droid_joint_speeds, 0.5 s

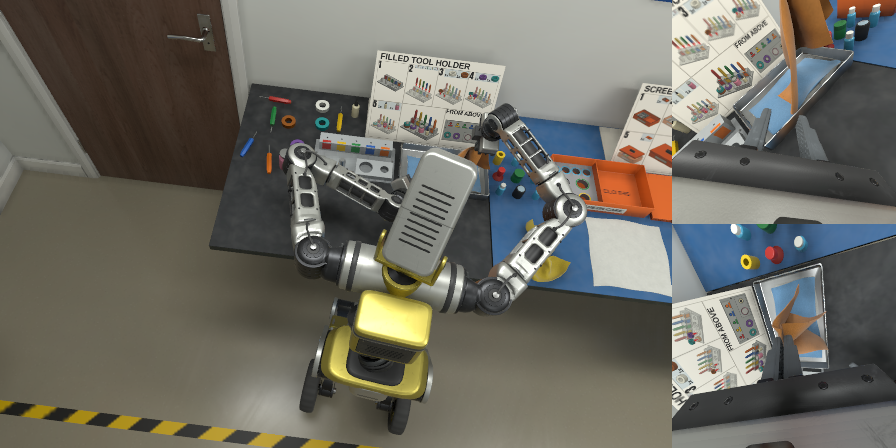R joints 107 35 -86 82 90 -92 -49, 554 -171 217, 31 3 -95, -94 -11 -31, 3. L joints 90 25 -103 128 -162 76 57, 446 -27 105, 81 -37 -46, -59 -61 -53, 36. Torso joints 305. Base. Camera -487 112 1387, 49 6 -87, 22 -97 6

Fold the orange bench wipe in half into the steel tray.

[0.00, 0.00, 0.00, 0.00, 0.00, 0.00, 0.00, 1.00, -0.07, -0.16, 0.04, -0.30, 0.00, -0.19, -0.03, 0.67, 0.000, 0.000, 0.000, 0.000]
